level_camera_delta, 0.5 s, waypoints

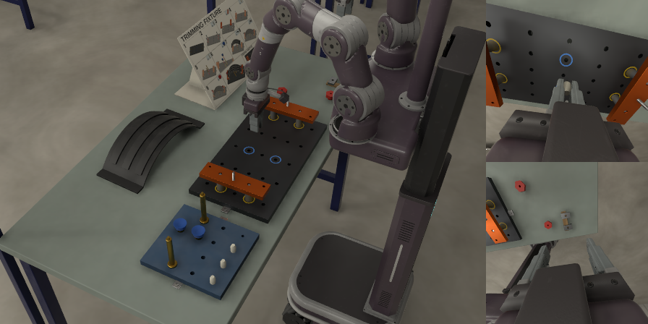R 362 1019 1819, 0 100 0, 46 0 89, 74. L 43 1188 1406, 0 100 -1, 46 1 89, 15. Base. Camera 1320, 0 69 72, 100 0 0

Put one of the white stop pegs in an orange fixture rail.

R500500500 L518497648501499500485
